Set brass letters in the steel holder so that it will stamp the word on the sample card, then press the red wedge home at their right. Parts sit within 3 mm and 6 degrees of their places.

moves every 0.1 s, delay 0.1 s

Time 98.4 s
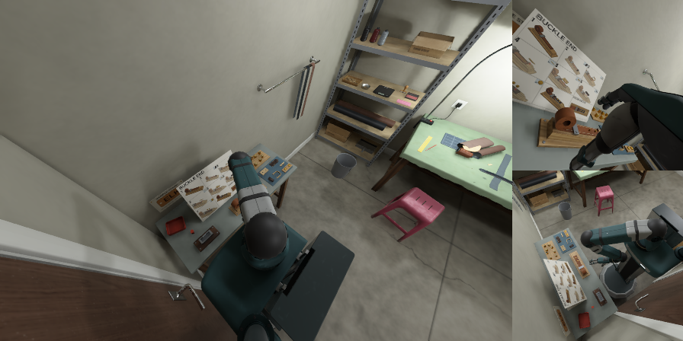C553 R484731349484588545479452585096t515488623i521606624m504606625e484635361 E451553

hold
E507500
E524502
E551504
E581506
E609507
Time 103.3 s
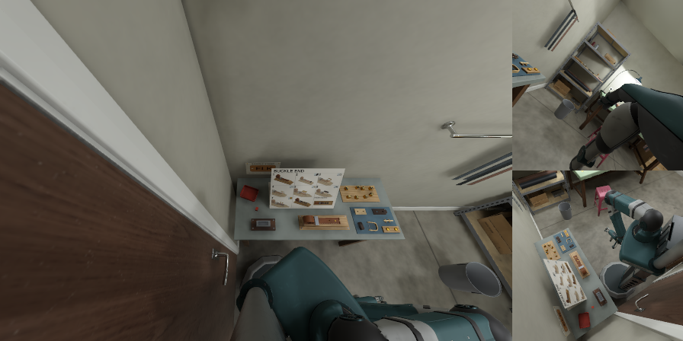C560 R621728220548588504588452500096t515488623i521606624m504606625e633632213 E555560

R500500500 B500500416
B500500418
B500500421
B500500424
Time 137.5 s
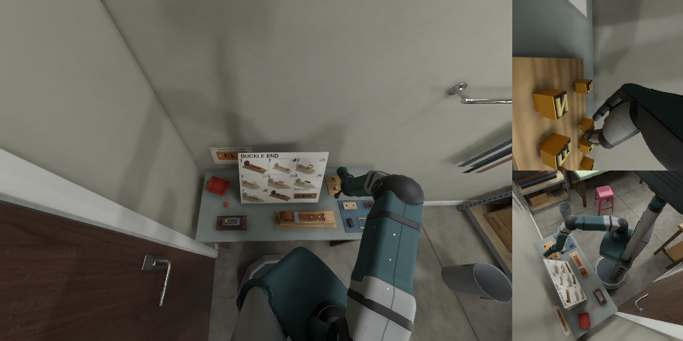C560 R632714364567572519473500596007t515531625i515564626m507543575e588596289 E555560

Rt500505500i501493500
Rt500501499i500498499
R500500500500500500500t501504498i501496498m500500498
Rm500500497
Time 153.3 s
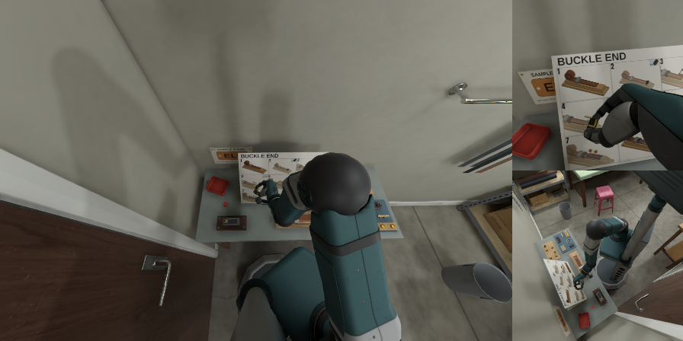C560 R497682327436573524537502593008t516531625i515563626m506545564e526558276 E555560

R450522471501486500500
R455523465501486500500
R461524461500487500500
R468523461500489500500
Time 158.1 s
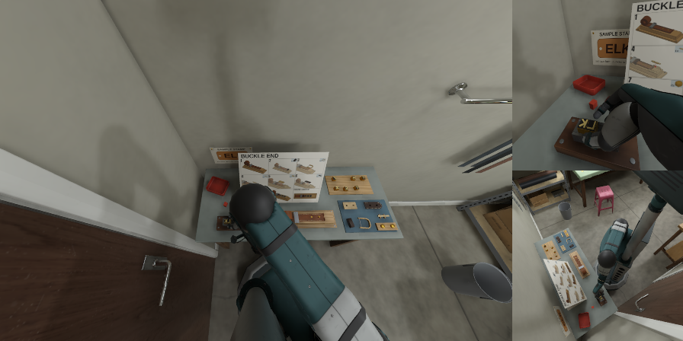C560 R471707300432573505507501600018t515523625i516570626m506544574e501582277 E555560

R527479523501508499500
R534474528501510498500
R539472530501510498500
R543471530501510497500
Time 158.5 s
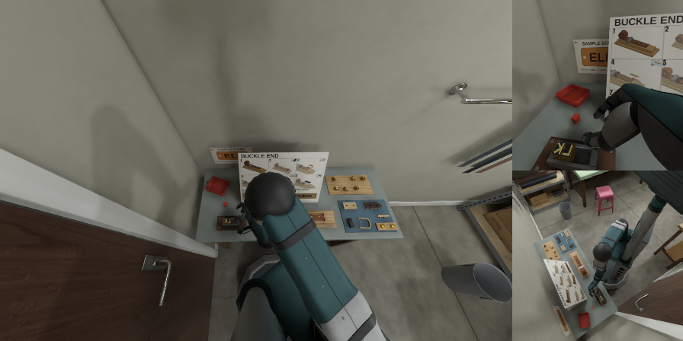C560 R483697311434574513519499598018t515523625i516570626m506544574e513571279 E555560

R546472529501510496500
R548473528501509494500
R550475525501508493500
R551476522502507492500
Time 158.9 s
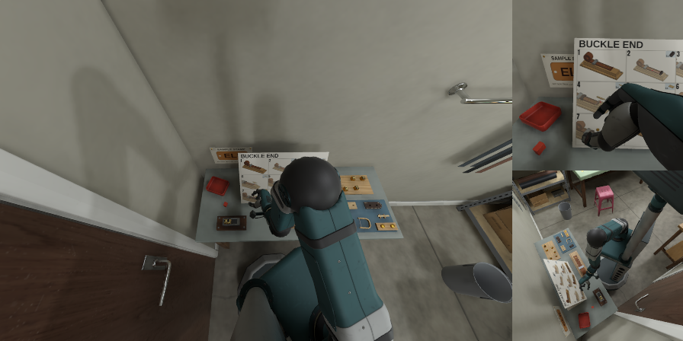C560 R502686323442578523532496595018t515523625i516570626m506544574e529558278 E555560

R553479520501506490500
R554481517501505488500
R556484513500503487500
R556488509499502486500
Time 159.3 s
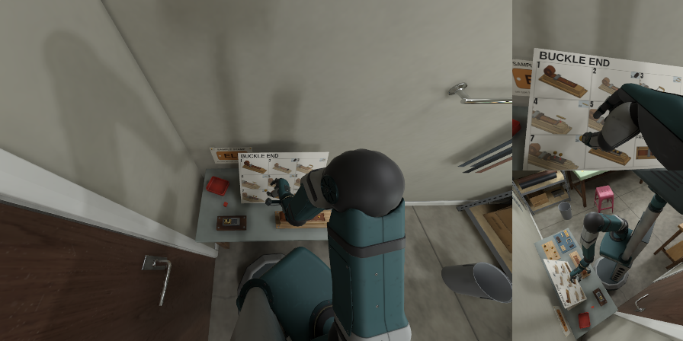C560 R524677331456585528539490592018t515523625i516570626m506544574e543549273 E555560

R556491506499501485500
R556495503498500484500
R555499499497499483500
R554502497496498483500
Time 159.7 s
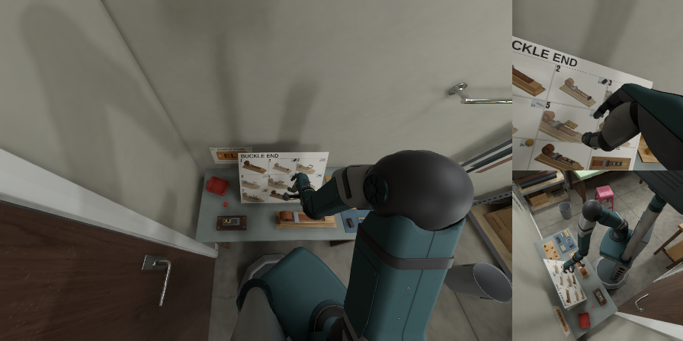C560 R547674333476593527536483592018t515523625i516570626m506544574e553546269 E555560

R553505495495497483500
R552509494494496483500
R551512493494495483500
R551515493493495484500
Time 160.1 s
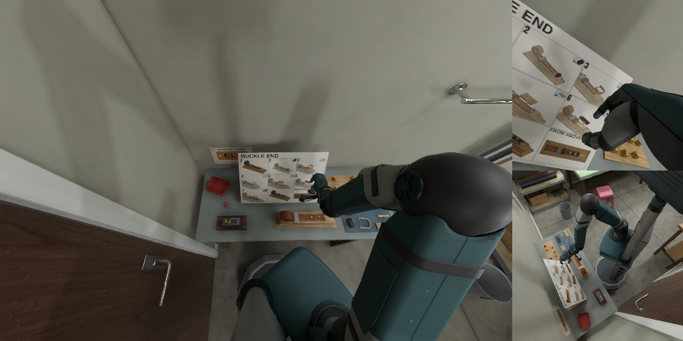C560 R570677330498598519527483595018t515523625i516570626m506544574e563547269 E555560

R550518494493495485500
R550520495493495485500
R550522498492494486500
R550525501492494487500
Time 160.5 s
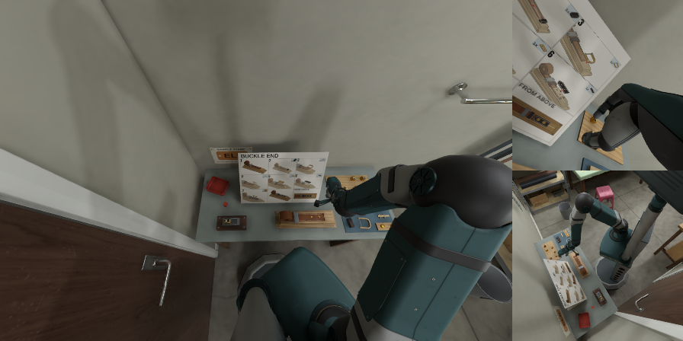C560 R591685328519598509516488598018t515523625i516570626m506544574e573553272 E555560

R549526506493495489500
R549527513494495490500
R545525518495496492500
R538522522496498495500
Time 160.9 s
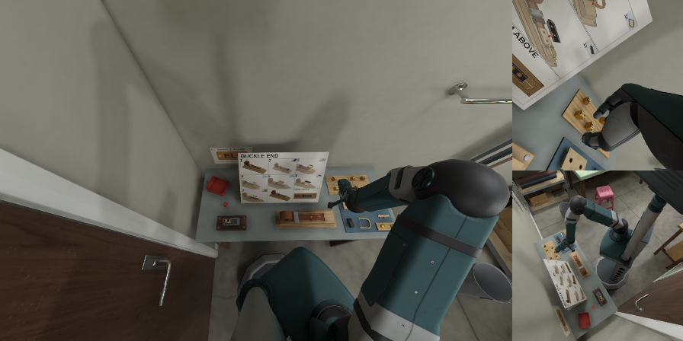C560 R611697332533594501507497600018t515523625i516570626m506544574e584565277 E555560

R530517523498499497500
R523513521499499498500
R517509517
R511506513
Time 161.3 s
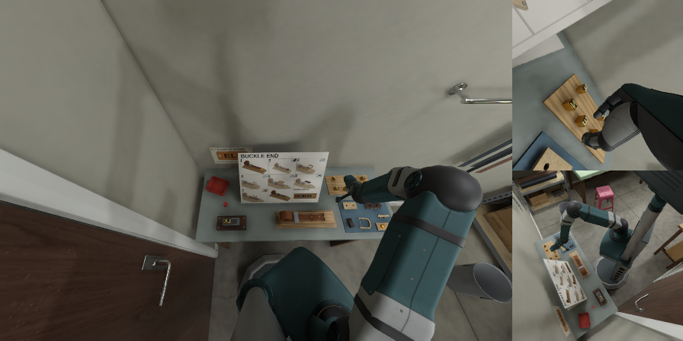C560 R624704341537593498505500600018t515523625i516570626m506544574e588574281 E555560

R506503508
R502501503
R500500500500500500500
hold
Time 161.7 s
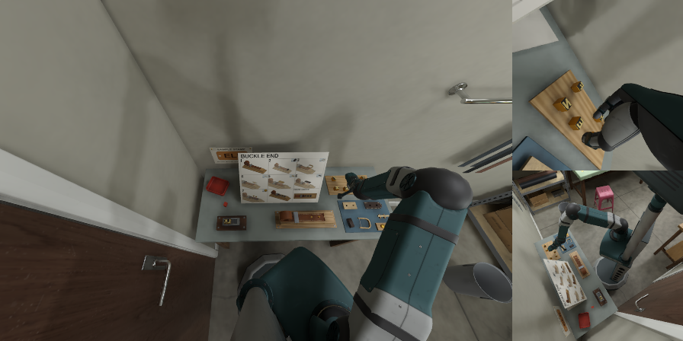C560 R626705344537593498505500600018t515523625i516570626m506544574e589576281 E555560

hold
R500505501
R500511502
R500516504
R500517505
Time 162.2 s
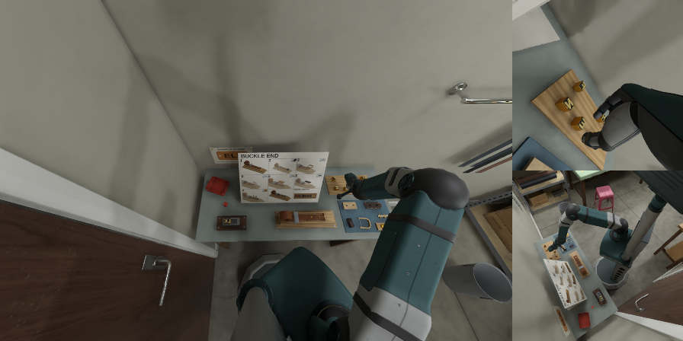C560 R626708344537593498505500600018t515523625i516570626m506544574e589580283 E555560

R500515503
R500510502
R500505501
hold
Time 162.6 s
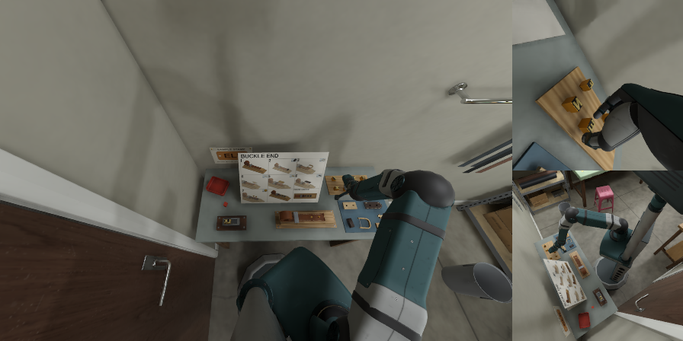C560 R626714346537593498505500600018t515523625i516570626m506544574e590584284 E555560

hold
hold
Rt500506500i500494500
hold
Rt500506500i500494500
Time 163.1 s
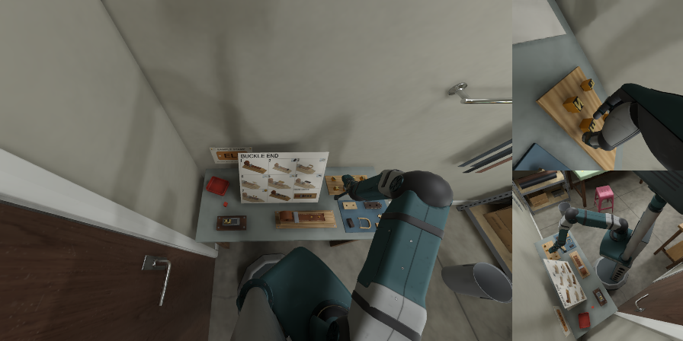C560 R626714346537593498505500600014t515526625i516567626m506544574e590584284 E555560

Rt500505500i500494500
Rt500502500i500494500
Rt500503499i500496499
Rt500504498i500496498m500500498
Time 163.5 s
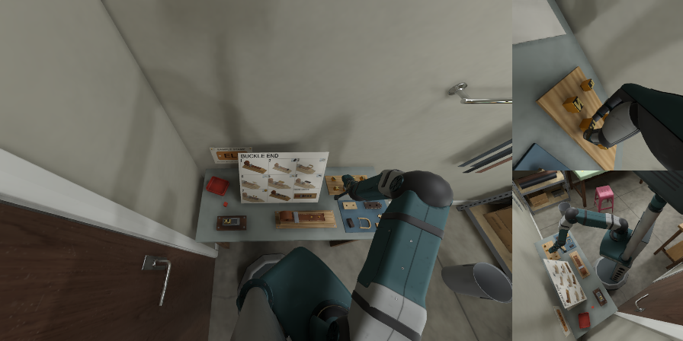C560 R626714346537593498505500600009t515529625i515563626m506544574e590584284 E555560

Rt500505498m500500497
Rm500500497
Rt500504499m500500497
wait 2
R500500500501503503500
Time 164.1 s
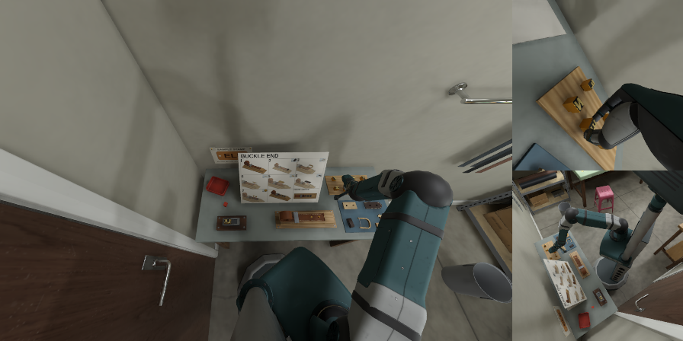C560 R626714346537593498505500600009t515529624i515563625m506544570e590584284 E555560

R501501500501507506500
R502500500502513511500
R503500500503518515500
R504500500504522517500
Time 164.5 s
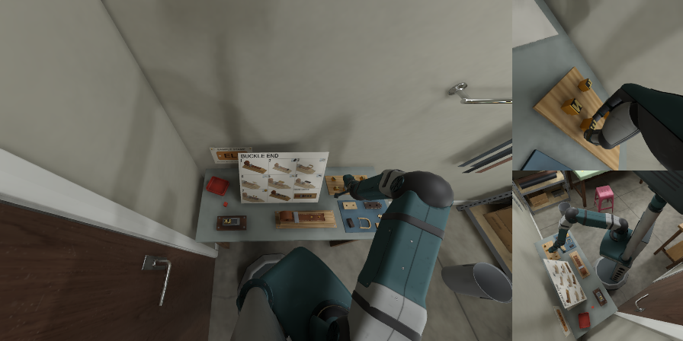C560 R626714346526597496519499598009t515530624i515563625m506544570e591584284 E555560

R504500500506525518500
R503500499508526517500
R503501498509526516500
R503501497511526515500
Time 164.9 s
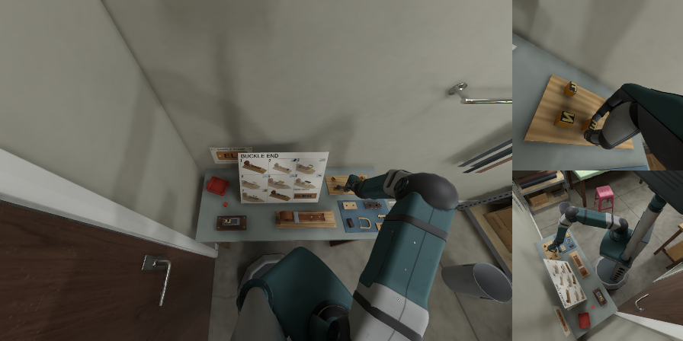C560 R626714346500600501553499585009t515529624i515563625m506544570e593584283 E555560

R502501497513526515500
R502502496514525514500
R502502496516524513500
R501502496519523512500
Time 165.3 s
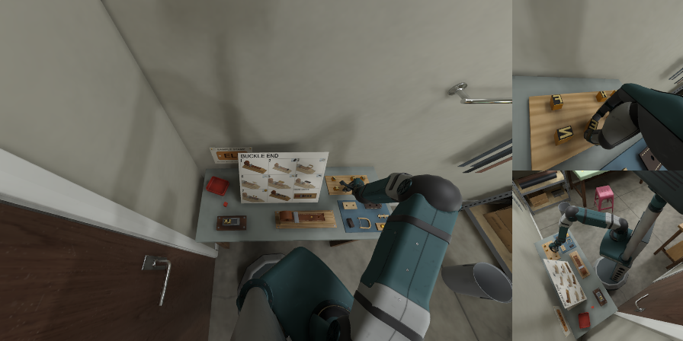C560 R627714345483596523581500559009t515529624i515563625m506544570e595585282 E555560

R501503496520522511500
R500504495521519509500
R500504495520516507500
R500503497516511505500
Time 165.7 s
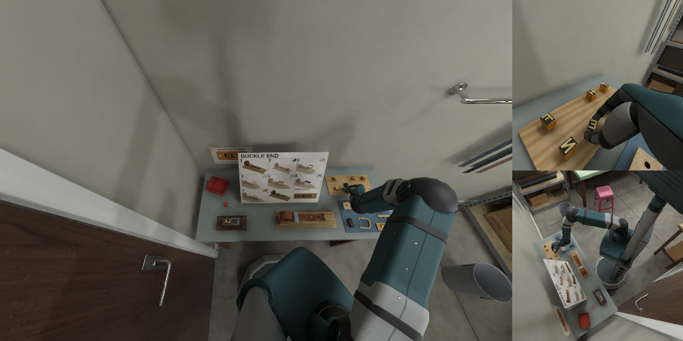C560 R627715345481581555595500532009t515529624i515563625m506544570e596591283 E555560

R499502498510506503500
R499500500500500500500
R500498502492495497500
R501494502493495497500
